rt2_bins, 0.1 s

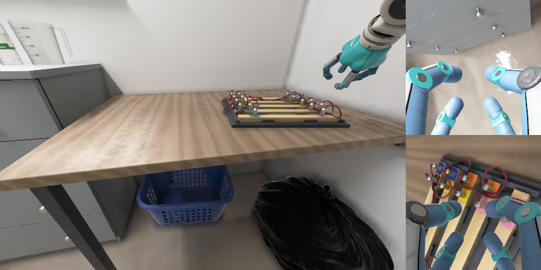R 496 -512 152, 59 -45 -67, -47 48 -74, 35, tips 0 -24 123, 24 0 123, 0 24 123, -24 0 123. L 461 458 213, 51 24 -83, 37 -93 -4, 35, tips 0 25 123, 24 0 123, 0 -24 123, -23 0 123. Base. Head -14 29. Camera 166 -23 204, 85 -22 -48, -25 -97 0

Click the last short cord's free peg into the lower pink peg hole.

0 127 127 130 152 115 103 184 128 128 128 128 128 128 128 128 128 128 128 128 128 128 128 128 128 128 184 128 128 128 128 128 128 128 128 128 128 128 128 128 128 128 128 128
